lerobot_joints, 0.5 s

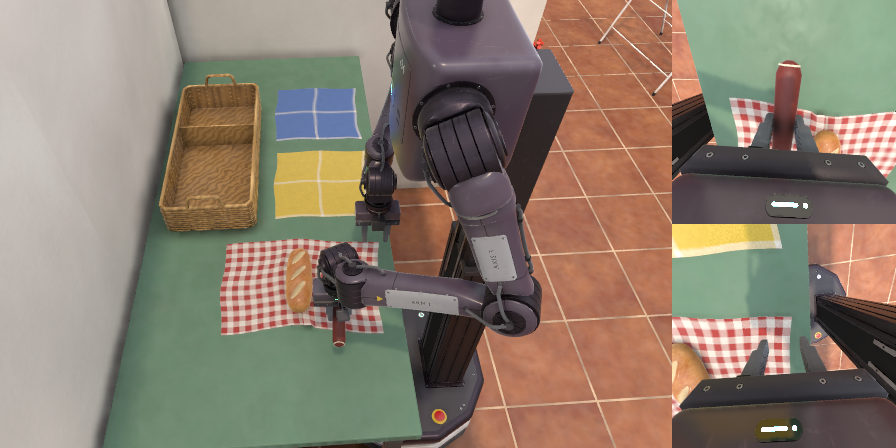R joints -11 39 -64 112 -18 -71 -2, 137 -85 60, 0 0 -100, -100 2 0, 44. L joints -27 20 -15 112 -47 -76 -24, 247 160 82, 0 0 -100, 100 -5 0, 29. Torso joints 939. Base. Camera 284 781 1149, -3 -64 -76, -100 5 0
{"right_j1.pos": -11.3, "right_j2.pos": 39.4, "right_j3.pos": -63.9, "right_j4.pos": 112.5, "right_j5.pos": -17.6, "right_j6.pos": -71.1, "right_j7.pos": -2.0, "right_grip.pos": 40, "left_j1.pos": -26.7, "left_j2.pos": 20.0, "left_j3.pos": -15.2, "left_j4.pos": 111.5, "left_j5.pos": -46.5, "left_j6.pos": -76.1, "left_j7.pos": -24.4, "left_grip.pos": 26, "t1.pos": 939.3, "forward.pos": 0.0, "left.pos": 0.0, "turn_left.pos": 0.0}

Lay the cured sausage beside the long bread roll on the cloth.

{"right_j1.pos": -11.3, "right_j2.pos": 39.4, "right_j3.pos": -63.9, "right_j4.pos": 112.5, "right_j5.pos": -17.6, "right_j6.pos": -71.0, "right_j7.pos": -2.0, "right_grip.pos": 40, "left_j1.pos": -11.5, "left_j2.pos": 13.8, "left_j3.pos": -36.0, "left_j4.pos": 101.5, "left_j5.pos": -35.4, "left_j6.pos": -83.0, "left_j7.pos": -17.8, "left_grip.pos": 23, "t1.pos": 939.4, "forward.pos": -0.1, "left.pos": -0.2, "turn_left.pos": 0.0}
